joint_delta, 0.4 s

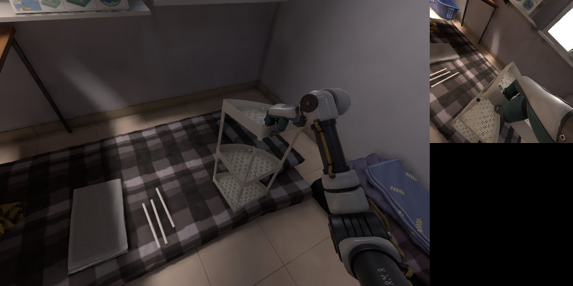R joints 48 38 91 55 -85 -20, 626 -395 739, 6 4 -100, 90 42 7, 0, tips 17 38 124, 21 51 126, 5 49 123, -12 46 122, -26 48 108. Torso joints 133. Base. Head -17 32. Camera 214 -31 1208, 63 -25 -73, -28 -96 8

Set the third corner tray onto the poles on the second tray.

R420514562479597497500t502532484i498478489m500495497r500496497l500500500 B500500500
